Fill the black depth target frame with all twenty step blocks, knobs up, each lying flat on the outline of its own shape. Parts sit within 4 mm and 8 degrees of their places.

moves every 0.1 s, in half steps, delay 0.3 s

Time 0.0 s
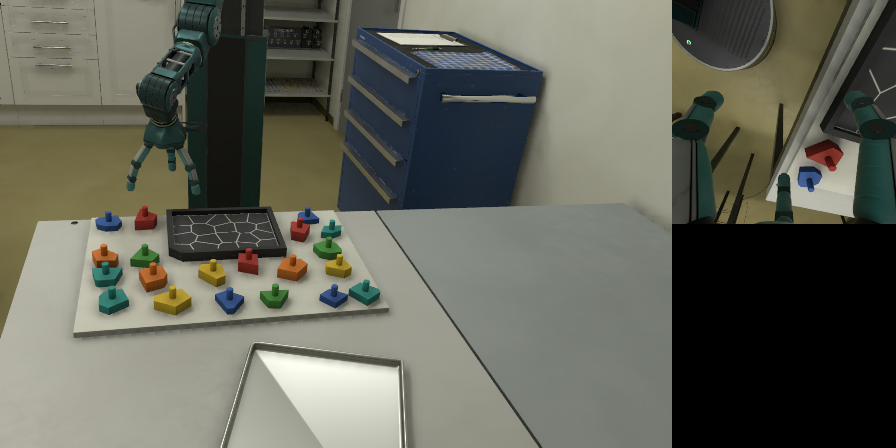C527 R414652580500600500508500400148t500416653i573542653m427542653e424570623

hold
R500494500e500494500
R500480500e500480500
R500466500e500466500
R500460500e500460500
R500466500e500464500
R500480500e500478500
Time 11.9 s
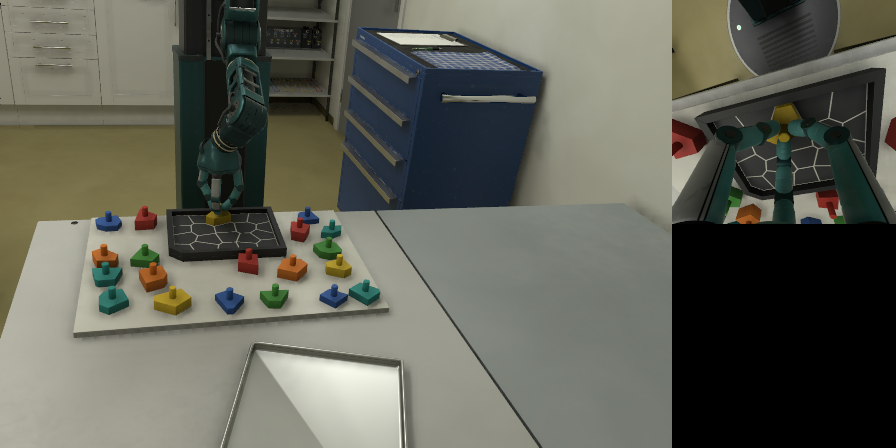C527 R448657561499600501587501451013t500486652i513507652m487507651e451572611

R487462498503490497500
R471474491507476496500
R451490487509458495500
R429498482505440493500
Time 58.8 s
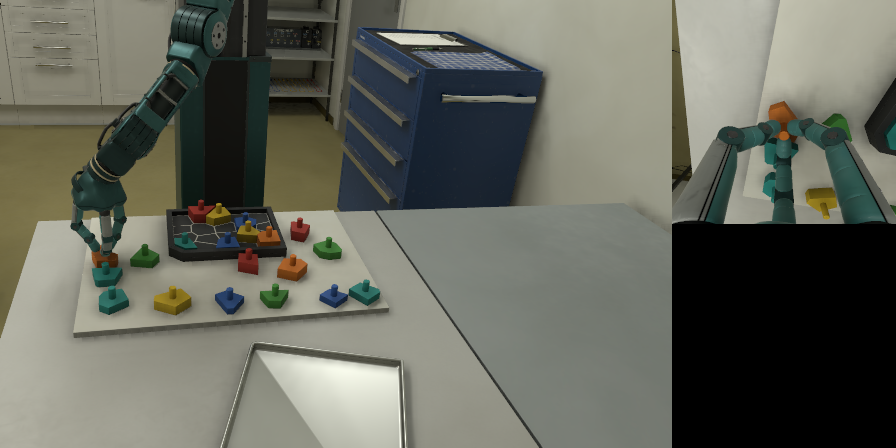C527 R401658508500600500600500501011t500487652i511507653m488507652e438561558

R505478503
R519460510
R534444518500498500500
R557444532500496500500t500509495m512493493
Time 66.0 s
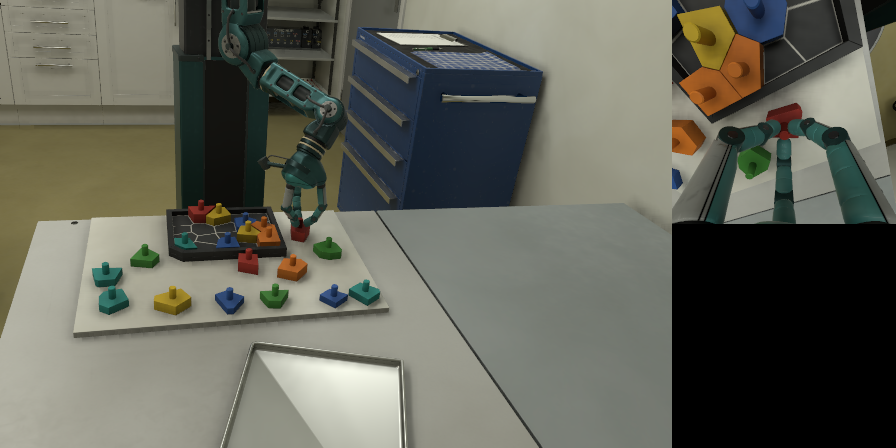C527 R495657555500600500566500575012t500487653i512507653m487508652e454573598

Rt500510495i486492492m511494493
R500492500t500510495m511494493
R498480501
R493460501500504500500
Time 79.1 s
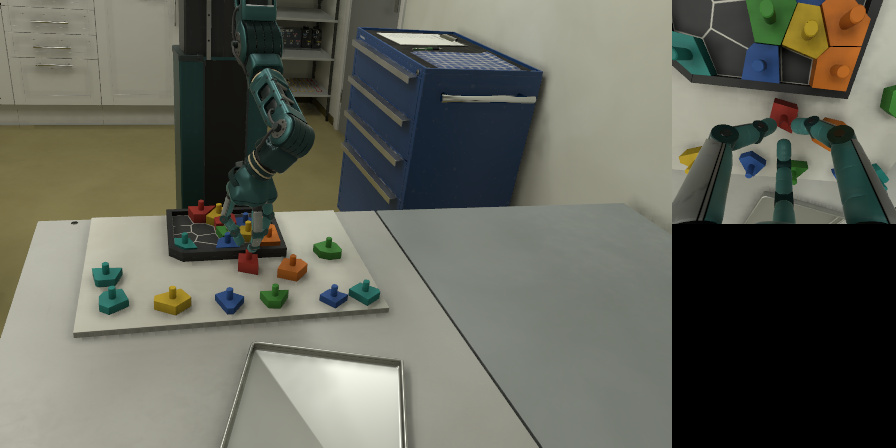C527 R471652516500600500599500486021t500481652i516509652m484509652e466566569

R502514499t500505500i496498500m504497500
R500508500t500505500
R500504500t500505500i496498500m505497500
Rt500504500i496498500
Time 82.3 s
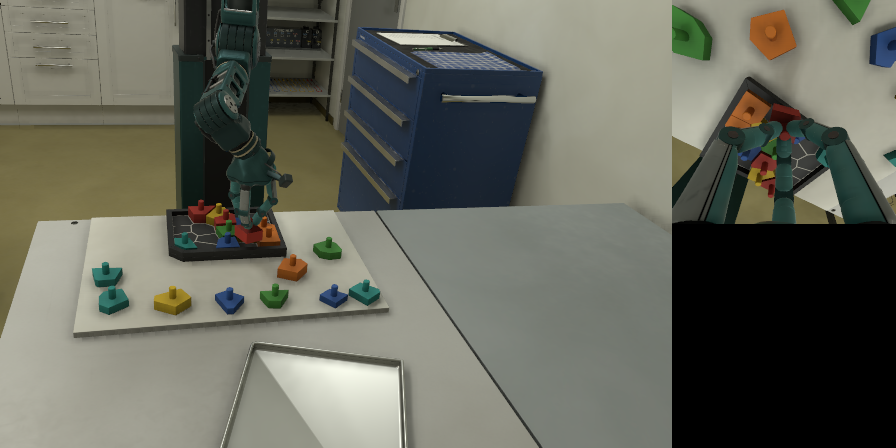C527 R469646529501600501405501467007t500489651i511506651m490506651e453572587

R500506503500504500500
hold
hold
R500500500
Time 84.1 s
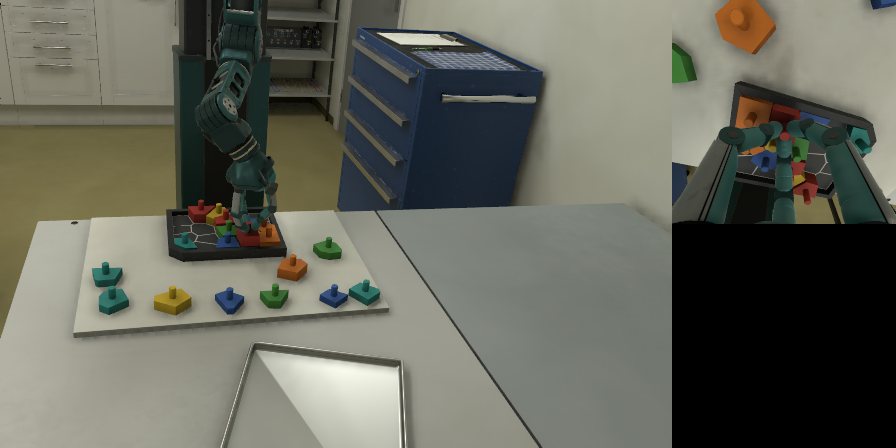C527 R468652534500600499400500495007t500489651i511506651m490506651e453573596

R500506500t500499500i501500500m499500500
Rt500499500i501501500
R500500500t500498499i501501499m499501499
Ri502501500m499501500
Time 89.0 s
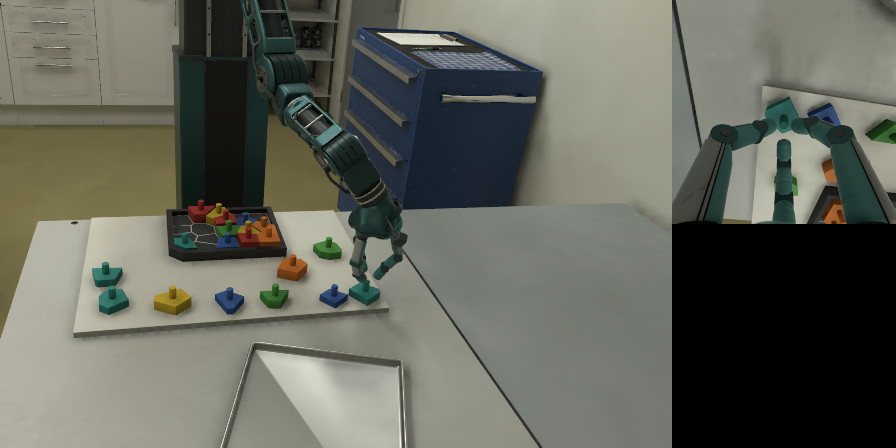C527 R531653500500600500400500509021t500481652i516509653m484509652e480579556

R500514500t500504500i495497500m504498500
R502510499t500505500m504497500
Rt500504500i495497500m505497500
Rt500504500m504498500
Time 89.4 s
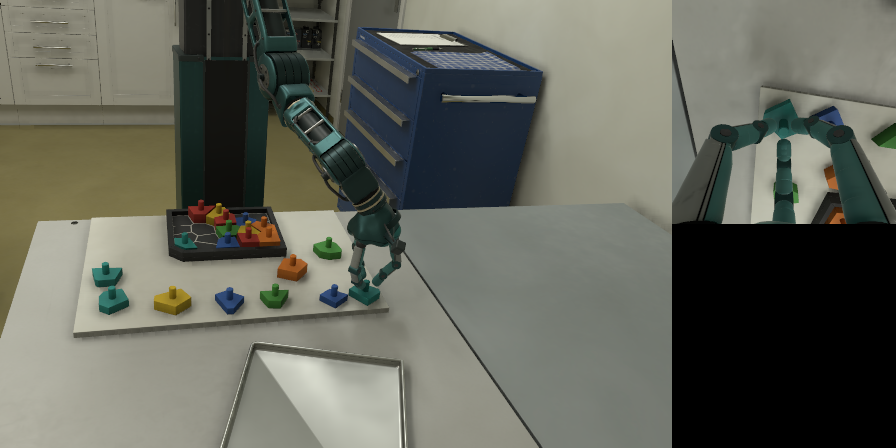C527 R531658500500600500400500509021t500481652i516509653m484509653e481577554

Rt500502498i495497497m504497497
Rt500508496i488493493m511494493
Rt500513493i482490488m517490488
R498498501t500513493i482490488m517490489
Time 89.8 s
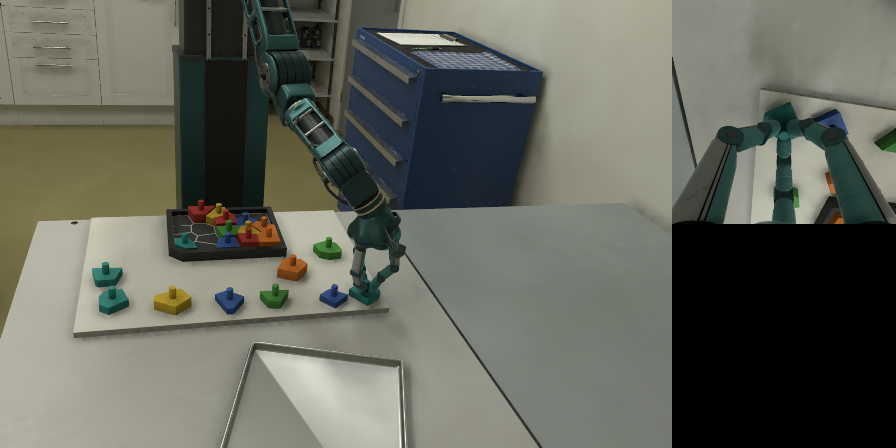C527 R531659499500600500400500509011t500486652i511507653m488507653e481576553

R498490501
R497480503500502500500
R482460510500504500500
R463440519500506500500
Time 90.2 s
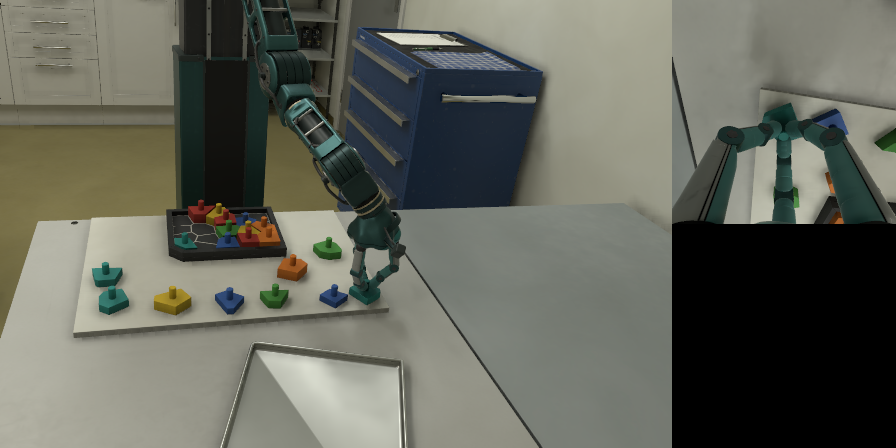C527 R531659500500600500400500509007t500488651i510506652m489506651e481577554

R440436534500510500500
R419444544501514502500
R404466552501516502500
R398486557501516502500
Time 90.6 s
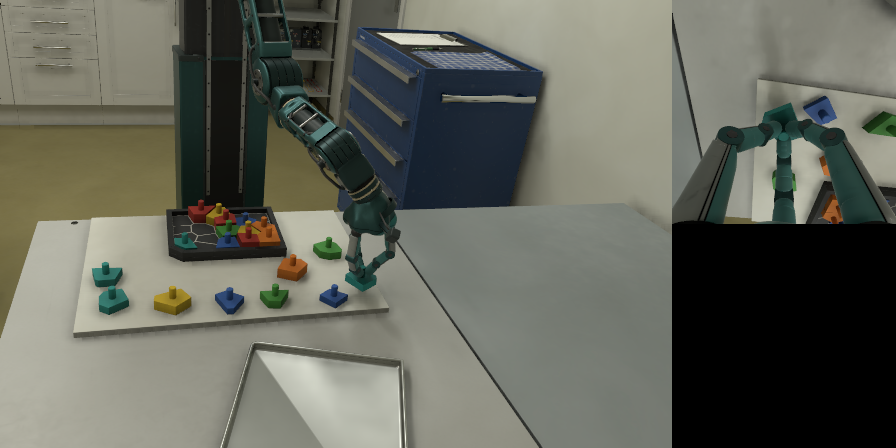C527 R527651502501600500401501512007t500488651i510506652m489506651e476583560

R397498558501518502500
R396502557501518502500
R396502557501516502500
R396502557501516502500
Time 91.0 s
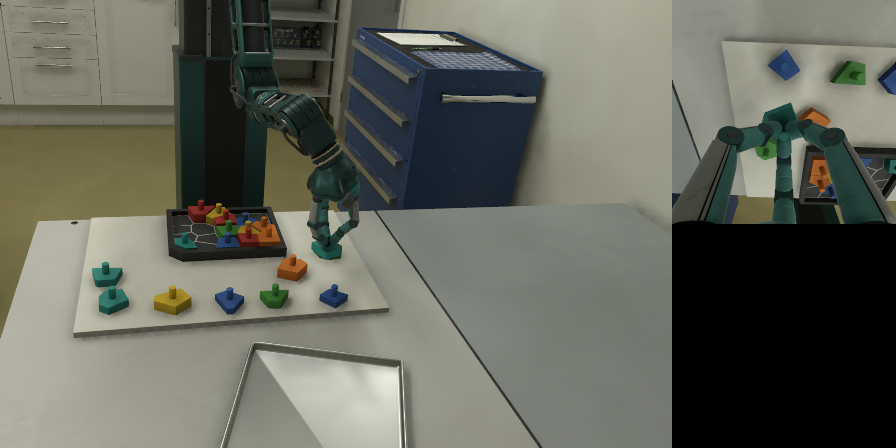C527 R507642513501600499403501523007t500488651i510506652m489506651e463592577

R394502558501518502500
R396502557501518502500
R397502558501518502500
R396502557500516503500
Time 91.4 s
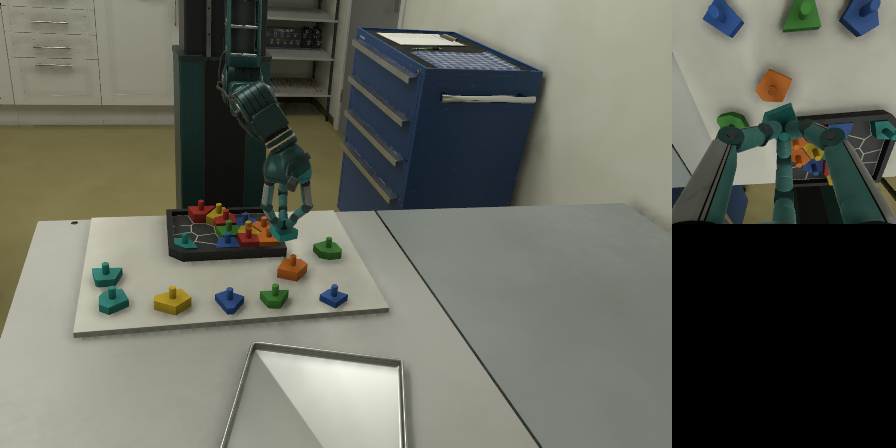C527 R484642525501600499406501535007t500488651i510506652m489506651e454595595

R396502557500516503500
R396502557501518502500
R396502557501518502500
R400502556503516503500
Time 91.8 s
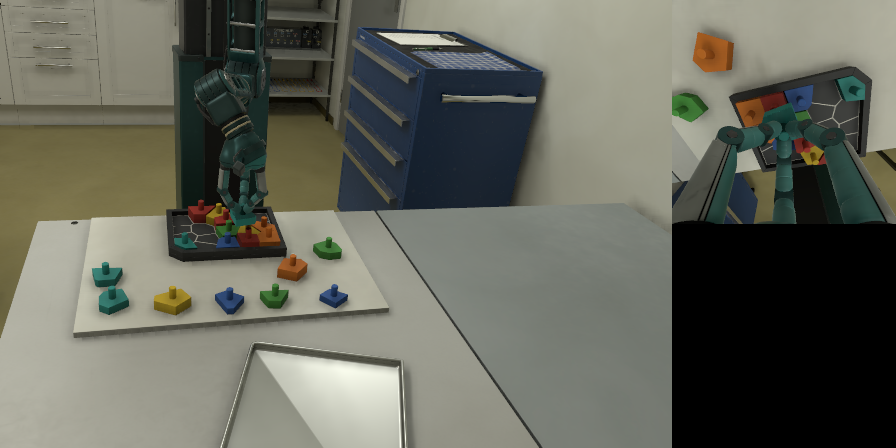C527 R462642537501600499412501547007t500488651i510506652m489506651e455594611

R415508545503514503500
R431514536501510502500
R454524524501506502500
R477530510
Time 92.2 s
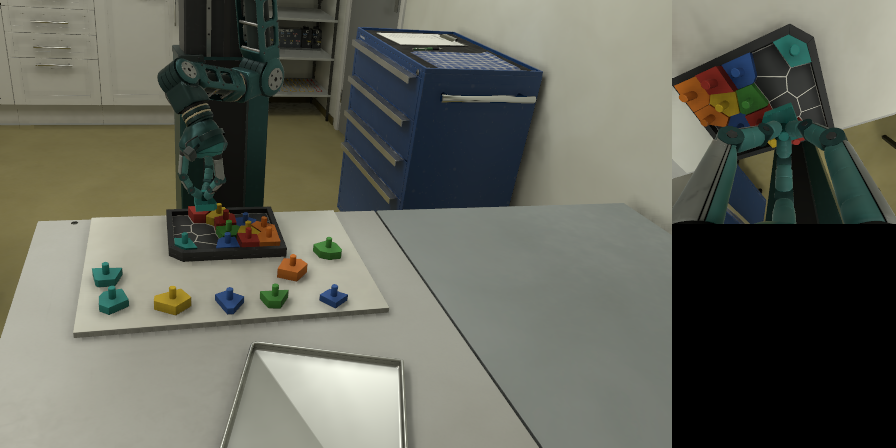C527 R439642550501600499419501559007t500488651i510506652m489506651e464593613

R490526504
R498516501
R500508500
hold
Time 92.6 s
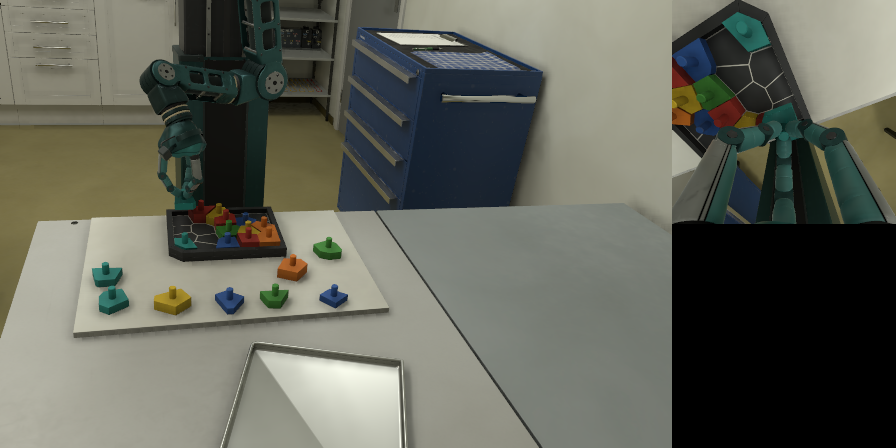C527 R429647555501600499422501563007t500488651i510506652m489506651e465594609

hold
R500500500500502500500
hold
R500500500500500500500
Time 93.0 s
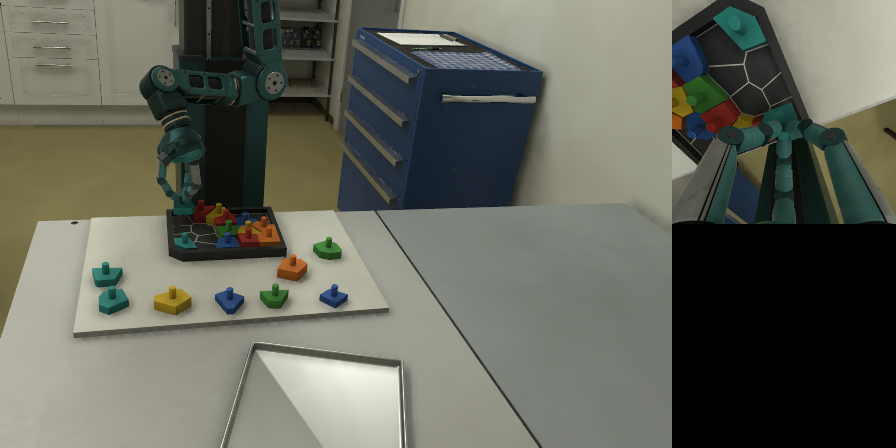C527 R429649555500600500422500563007t500488651i510506652m489506651e465594609

R499500498498496501500
R499502498498492501500
R499504498498492501500
R499504498500494500500
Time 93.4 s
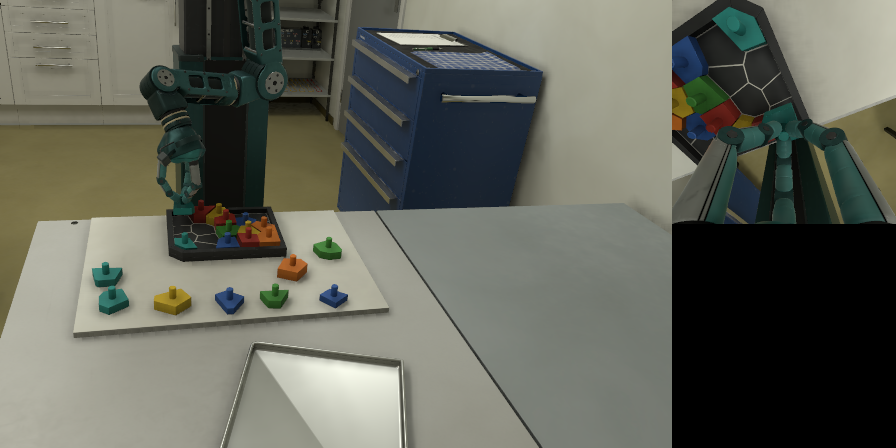C527 R428649555500600500422500563007t500488651i510506652m489506651e466594609

R499508498500496500500
R499510498
R500512500
R500514500
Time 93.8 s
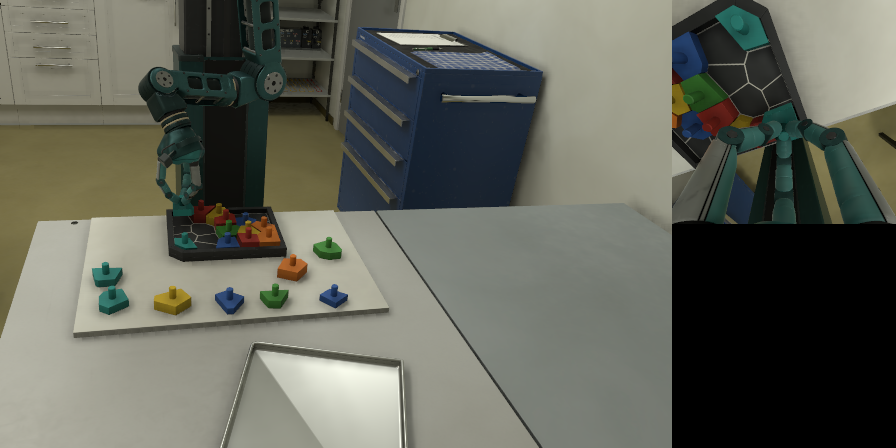C527 R428650555500600499419500559007t500488651i510506652m489506651e465594608

R500516503
R500514503
R498514504
R497516505t500510495i486492491m513492492
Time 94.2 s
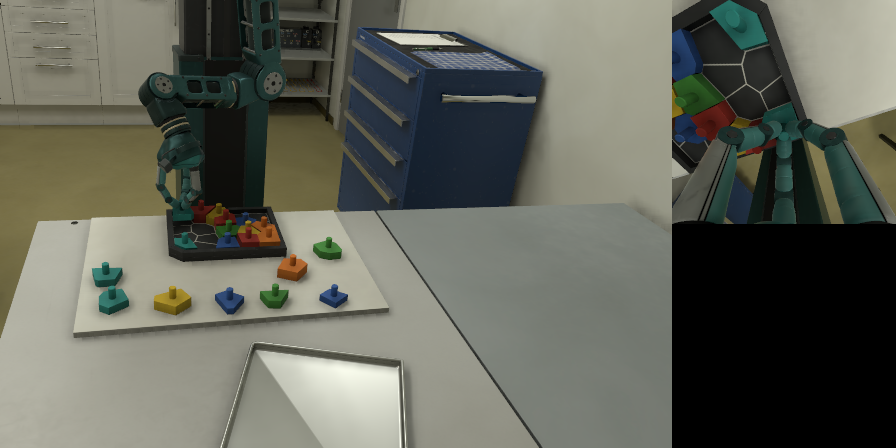C527 R428653555499600499419500558007t500488651i510506652m489506651e465594608

R497512505t500504498i494497497m505497497
Rt500499500i501500500m499500500
Rt500499500
R500502500t500498500i501501500m499501500
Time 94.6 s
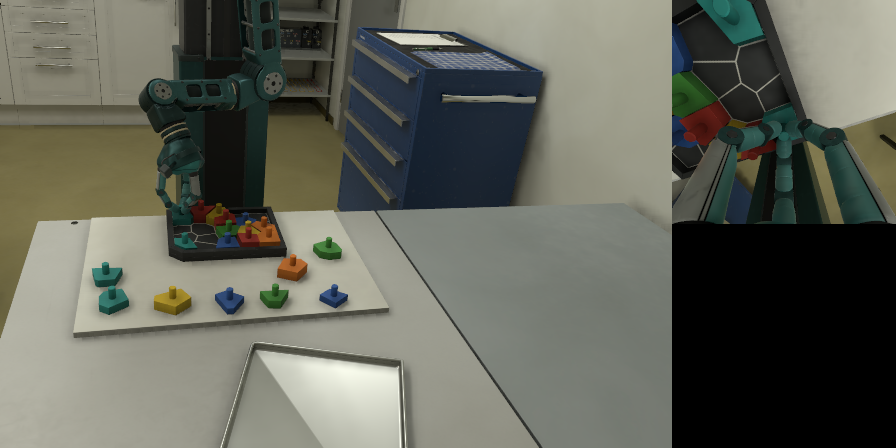C527 R428657556500600499419500559007t500488651i510506652m489506651e465594608

Rt500498500i502501500m498501500
hold
hold
R500492500i502501500
R502484499502500499500t500498500i504502500m498501500
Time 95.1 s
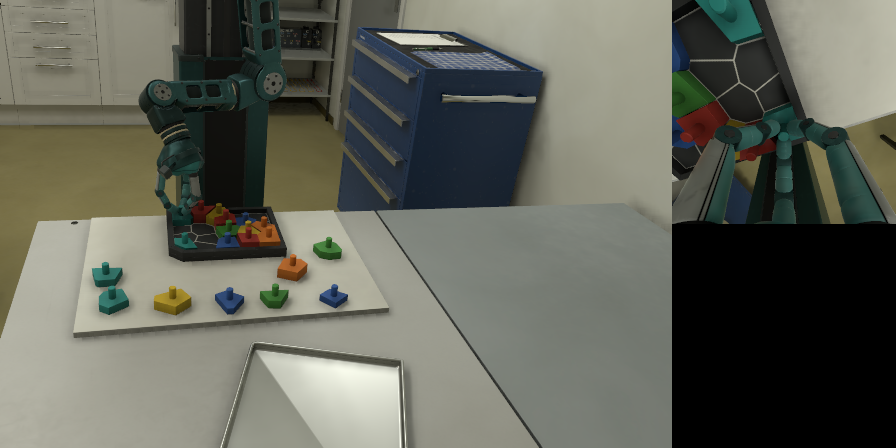C527 R427657556499600499419500559013t500485652i512507652m487508652e465594608

R505472493502502499500t500497500m497501500
R507462483502504499500t500497501
R518470463501508502500m498501501
R532486440501514502500
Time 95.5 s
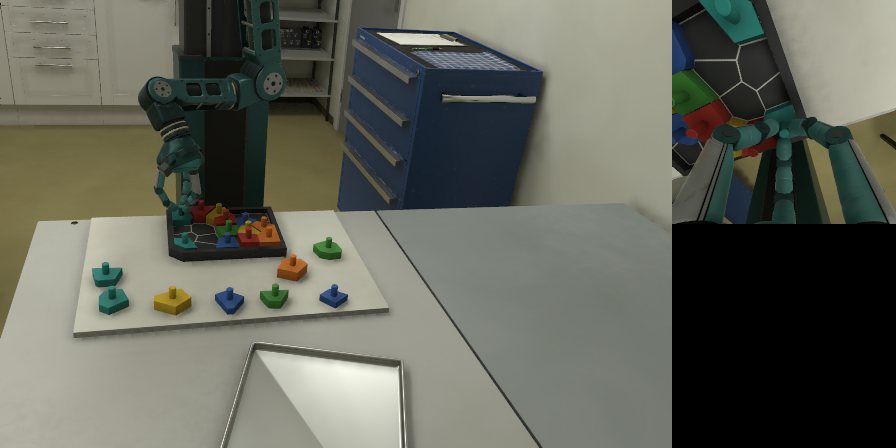C527 R428655556500600499419500559017t500483652i515509652m485508652e465594608

R544496419500518500500
R550500406499520498500
R555500399499522498500
R555500396497524500500
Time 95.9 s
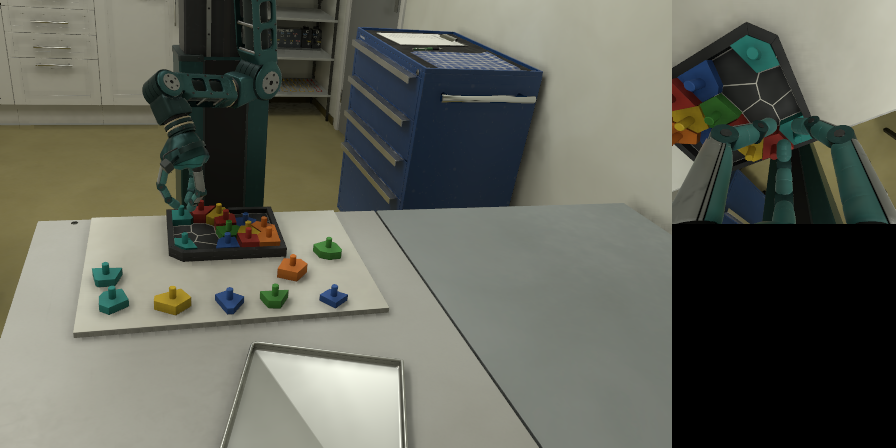C527 R433650546499600501424499565022t500481652i516509652m483510653e462594609

R555500396497524500500
R555500396499524498500
R555500396499524498500
R555500396497524500500
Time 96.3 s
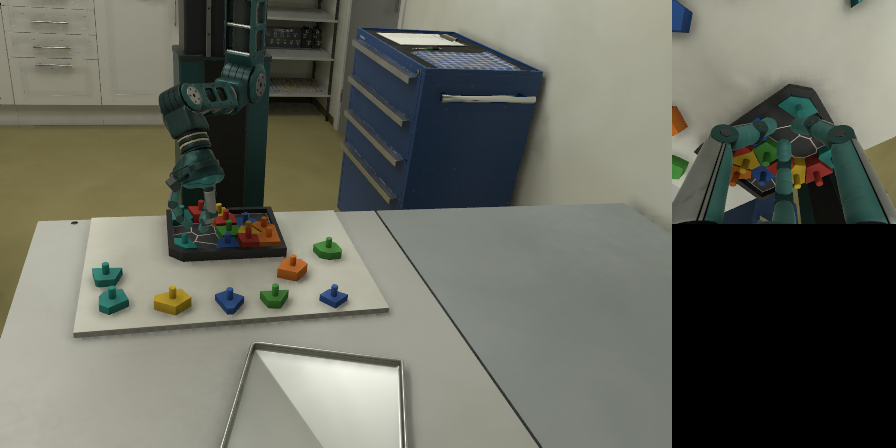C527 R445650524499600501436499577022t500481652i516510652m483510653e454595602

R554500397497522500500
R551500400497522500500
R544502416497520500500
R534506433497516500500
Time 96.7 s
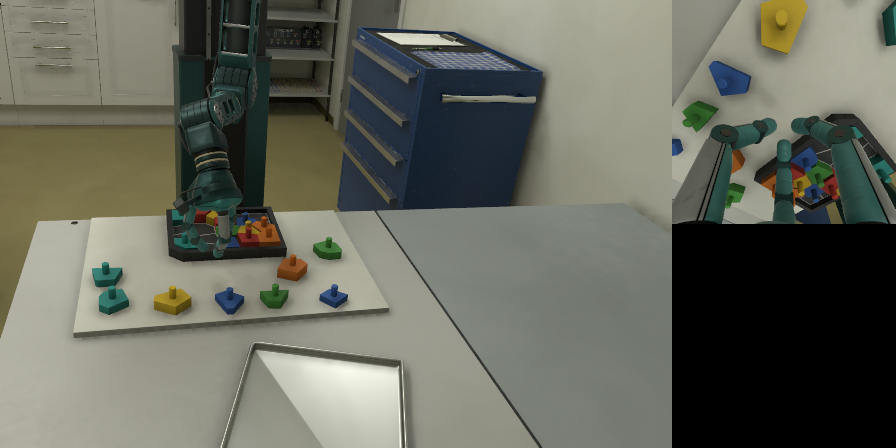C527 R457650502500600501450499587022t500481652i516510652m483510653e452594585

R520514459
R510520481499504498500
R503518495
R500510497
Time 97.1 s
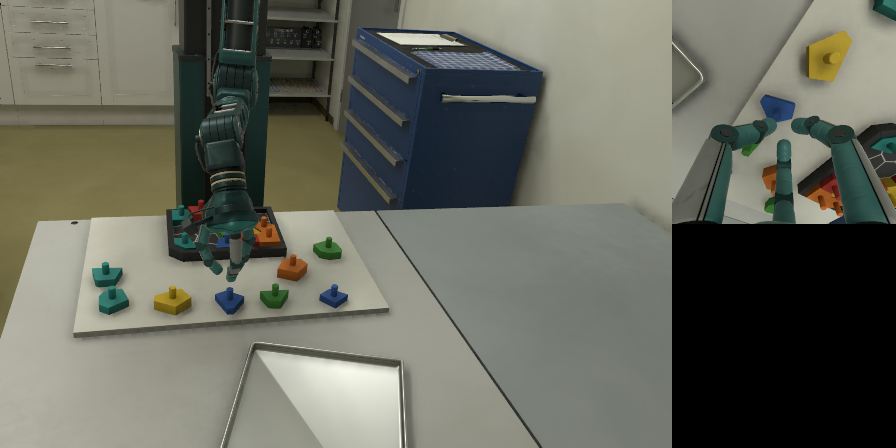C527 R466651485500600500462500592022t500481652i516510652m483510653e455589568

hold
R500502500
hold
hold
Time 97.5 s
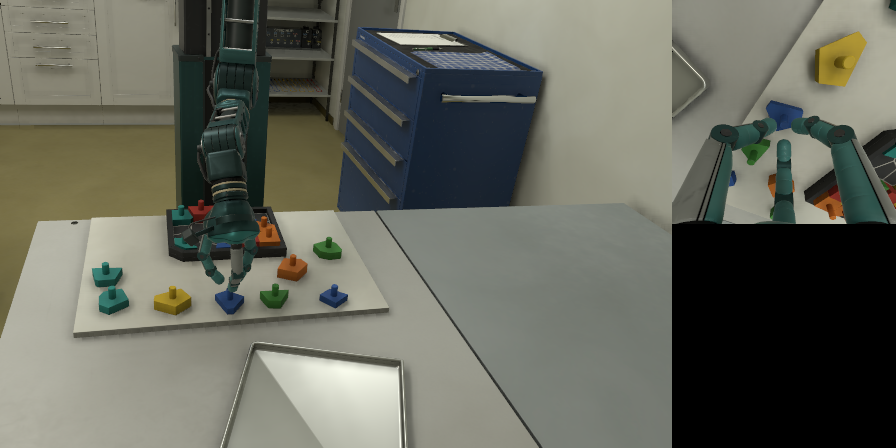C527 R467654483500600500463500593022t500481652i516510652m483510653e455588565

R500508500
R500518500
R500520500
R500520500t500503500i498499500m503498500
R500516500t500505500i496498500m505497500
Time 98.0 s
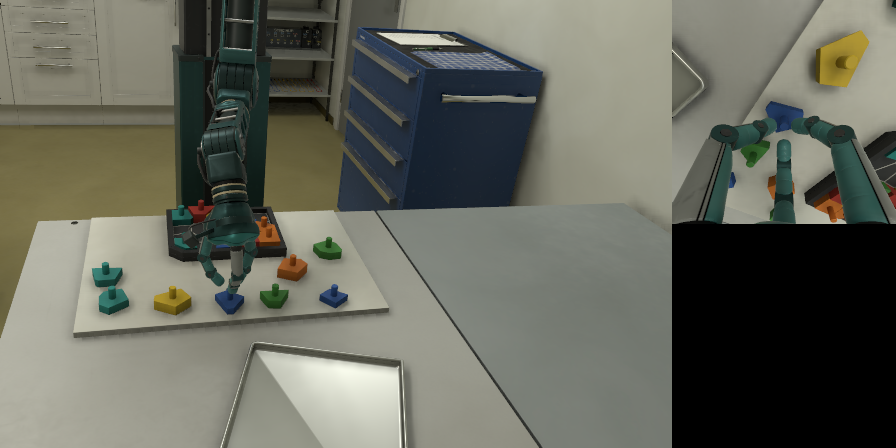C527 R467655483501600500463500593022t500481652i516510652m483510653e455588565

R500510500t500505500
R500504500t500505500i496498500m505497500
Rt500504500i496498500
Rt500504498i495497498m506497497
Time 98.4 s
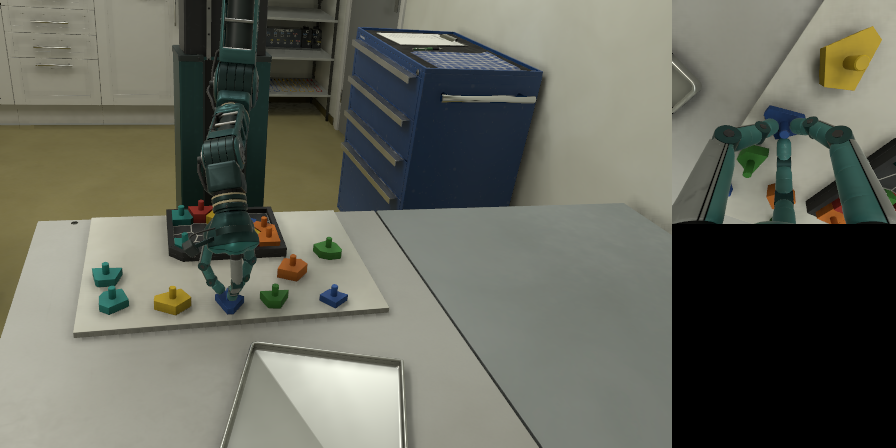C527 R467659483500600500463500593016t500484653i514508652m486508653e456588564

Rt500509495i488493493m513493492
Rt500513492i483490488m518490487
Rm517490489
R500492503t500513493i483490489m517490489
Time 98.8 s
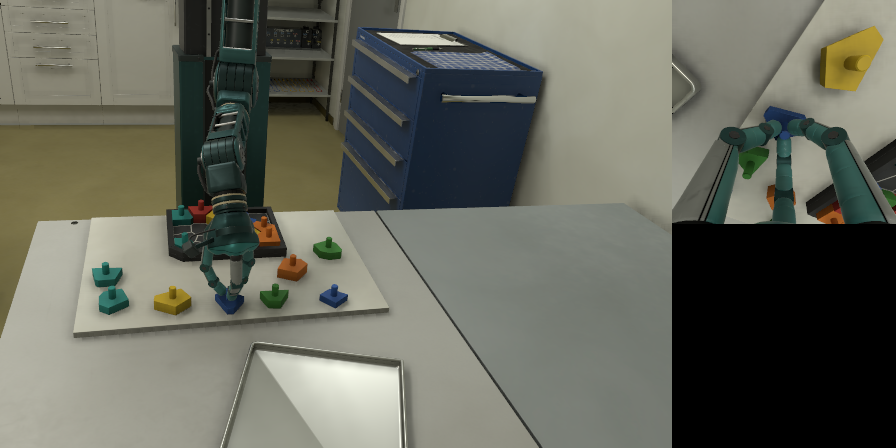C527 R467659483500600500463500593010t500488652i512507653m489506653e456588564

R500480506
R493462517500492500500
R486446533500484500500
R479444558500474500500
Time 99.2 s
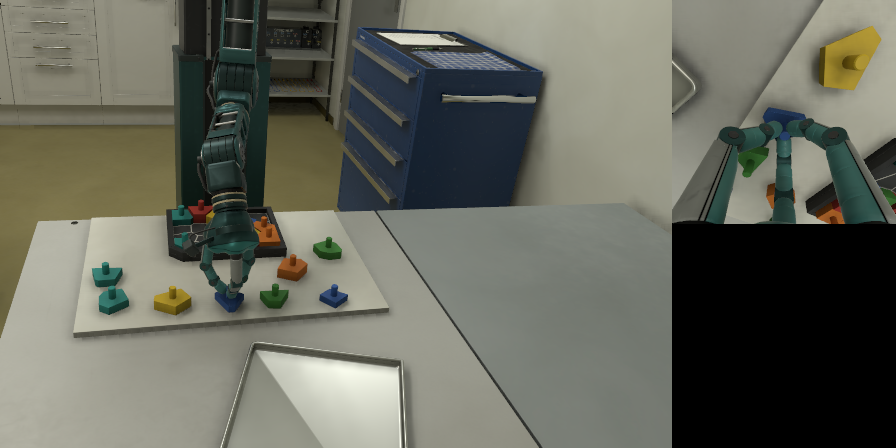C527 R467658484500600500463500593007t500489651i511506651m490506652e456588564

R470454582500466500500
R465474597501458502500
R462492602501454502500
R460500606503452500500
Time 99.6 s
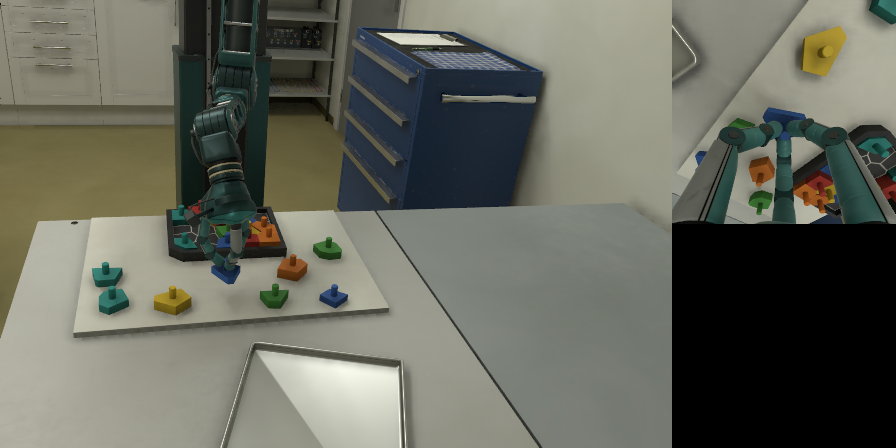C527 R463647493500600499449501586007t500489651i511506651m490506652e454591573

R460502606503452500500
R463502604502454499500
R465502600503456500500
R470506582501464502500
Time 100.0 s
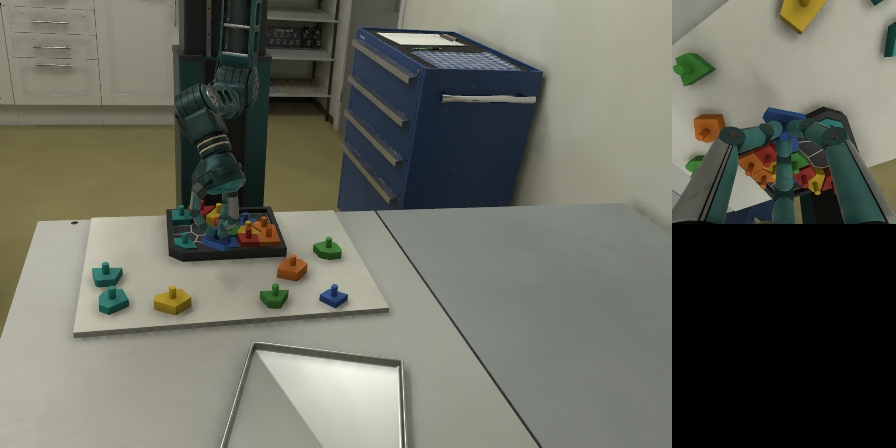C527 R455645516500600499423500564007t500489651i511506651m490506652e452595590

R478510559503472500500
R486516536503484500500
R493520517503492500500
R498516507
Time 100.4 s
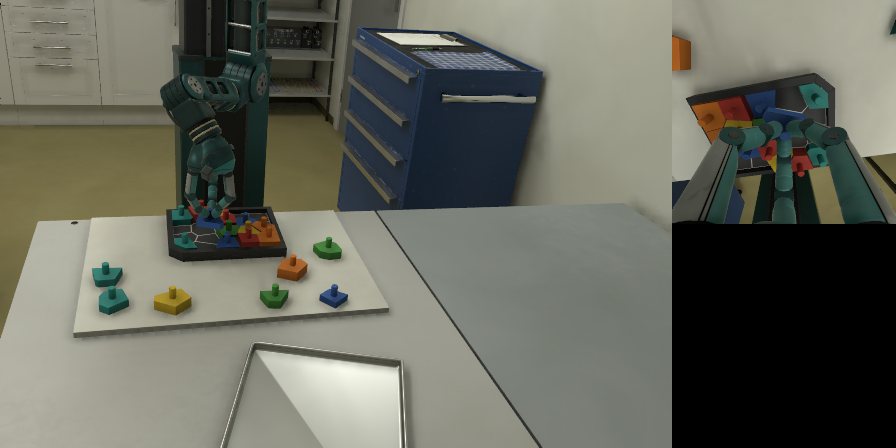C527 R448646535500600498408501539007t500489651i511506651m490506652e455595603

R498510501
hold
R500502500
hold
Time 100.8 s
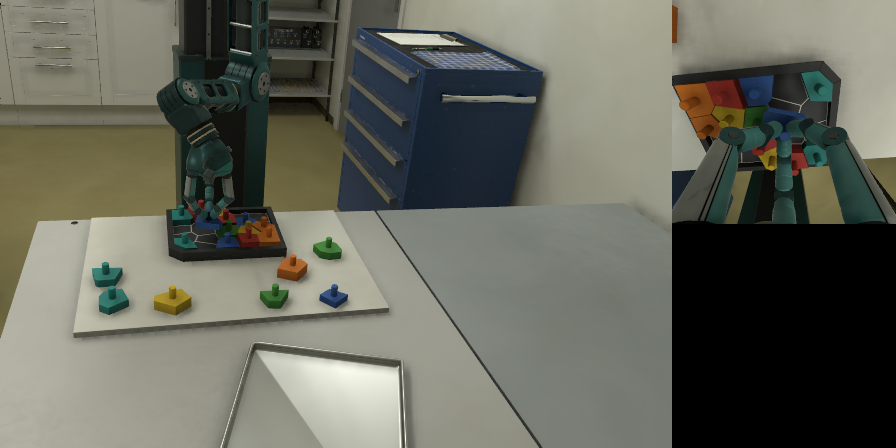C527 R446649539500600500406500533007t500489651i511506651m490506652e456595605

hold
R500504500500508500500
R500508500503514500500
R500510500503510500500
R502510499500504500500
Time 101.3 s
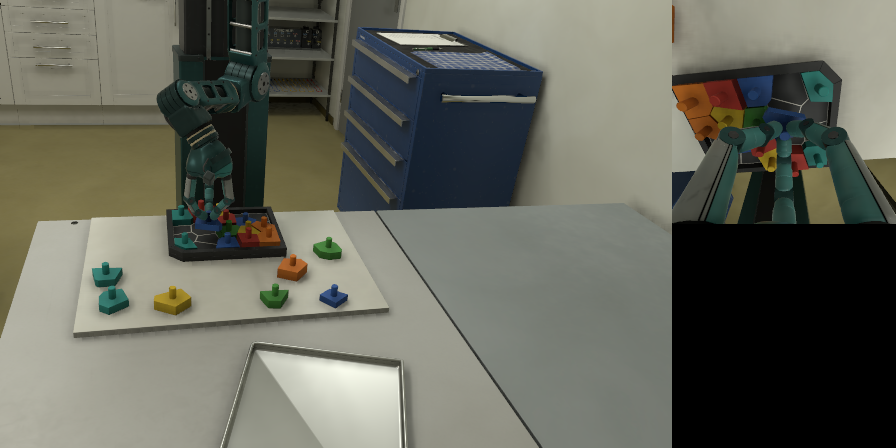C527 R446650539500600500406500534007t500489651i511506651m490506652e456595605

R502512499
R500514500
R500514500
R500514500
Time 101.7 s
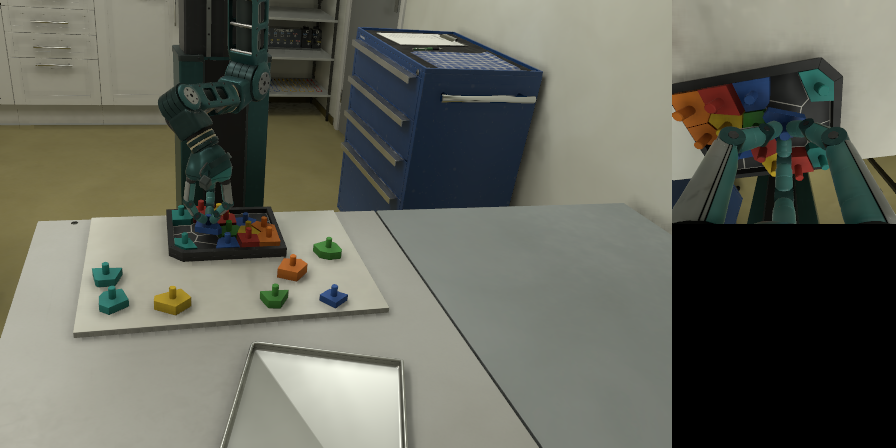C527 R447652539500600501408500540007t500489651i511506651m490506652e456595606

R502516499
R502514499t500510495i487492492m513492492
R502510499t500503499i496497498m504497498
R500506500t500499500i501500500m499500500
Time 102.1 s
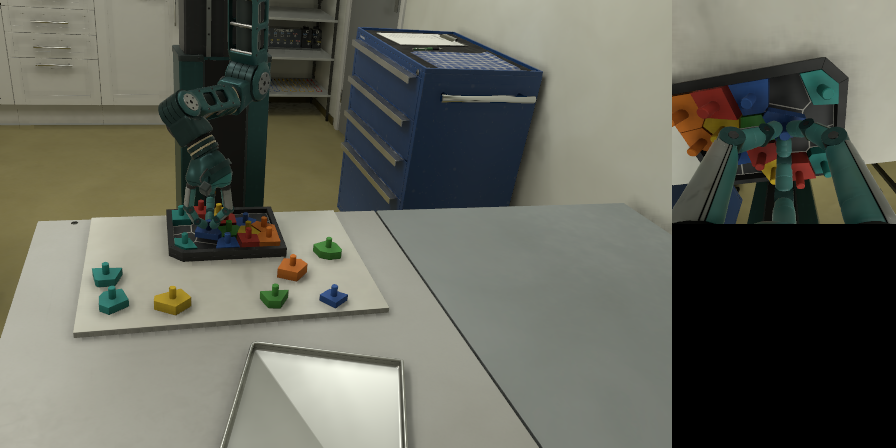C527 R447656539500600501408500540007t500489651i511506651m490506652e456595606

Rt500499500
Rt500498500i501501500m499501500
Rt500498500i502501500m498501500
hold
